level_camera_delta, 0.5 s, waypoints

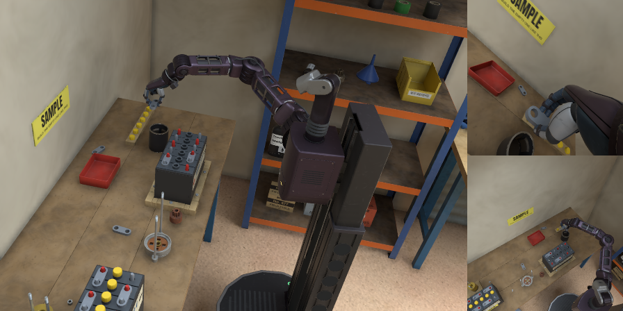R -180 990 1616, 0 100 0, -99 0 16, 19, tips 12 23 104, 19 55 105, 5 55 105, -9 35 47, -18 35 43. Base. Camera 2011, 8 59 80, 99 -13 0

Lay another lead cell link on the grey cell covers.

R499500499500500500485t503527489i499487496m499487495r500500500l500500500 B528652390
